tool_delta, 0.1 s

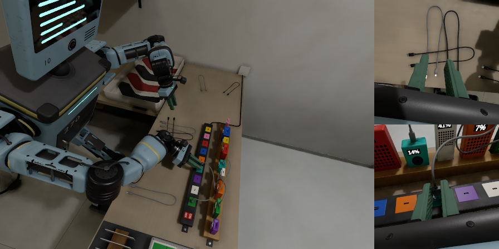R 123 711 401, 85 42 -34, -30 -16 -94, 14. L -16 596 674, 30 95 -9, -33 1 -94, 26. Base. Camera 767, 7 73 68, 100 -9 0

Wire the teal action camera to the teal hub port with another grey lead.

R499497507500501501486 L501500501500500500500 B500500500
